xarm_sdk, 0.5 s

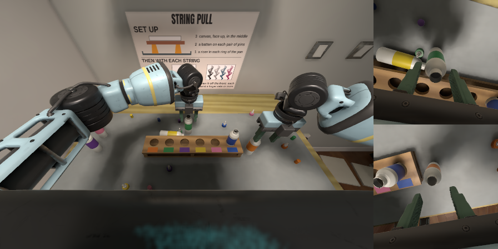R 384 -290 1016, 0 1 -100, -1 -100 -1, 51. L 520 -8 976, 1 0 -100, 0 -100 0, 51. Base. Head 0 50. Camera 128 0 1407, 64 0 -77, 0 -100 0
right.set_servo_cartesian([383.9, -289.5, 1016.4, -179.6, -0.1, -0.4])
right.set_gripper_position(394)
left.set_servo_cartesian([520.4, -8.0, 976.1, -179.8, -0.5, 0.1])
left.set_gripper_position(396)
base.move(0.0, 0.0, 0.0)
head.move(0.0, 50.4)

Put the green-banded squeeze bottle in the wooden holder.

right.set_servo_cartesian([383.9, -289.6, 1016.6, -179.6, -0.1, -0.4])
left.set_servo_cartesian([520.5, -8.3, 951.7, -179.8, -0.5, 0.1])
